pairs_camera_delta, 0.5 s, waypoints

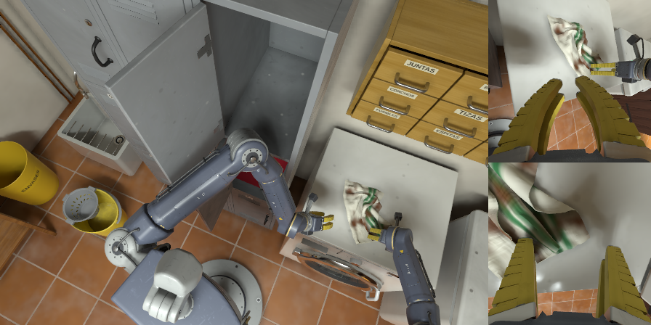R 603 325 1333, 26 23 94, 90 30 -32, 110. L 325 224 1256, 71 6 71, 70 12 -71, 22. Camera 2229, -1 -39 -92

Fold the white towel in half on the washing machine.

R: position x=-47 y=-12 z=+7 rotation rx=-0.1 ry=+0.1 rz=-0.2 grip=+1 | L: position x=+0 y=+0 z=+0 rotation rx=+0.1 ry=+0.1 rz=-0.1 grip=-2
